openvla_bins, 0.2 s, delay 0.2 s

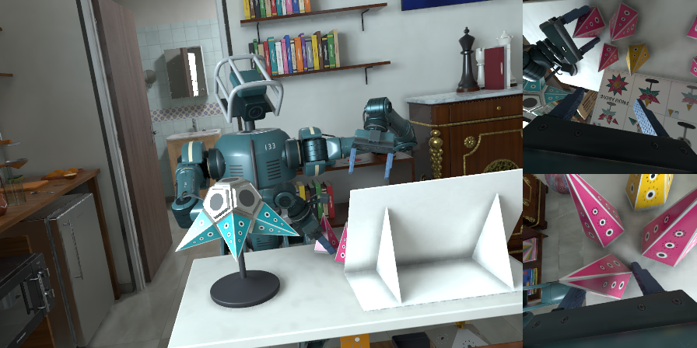R 196 206 1286, 62 70 35, 15 34 -93, 75. L 305 -5 1211, -22 92 -33, 96 15 -22, 88. Base. Camera 512, -12 -97 -21

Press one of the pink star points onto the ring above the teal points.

106 100 123 114 123 130 151 148 131 132 152 92 136 204 128 128 128
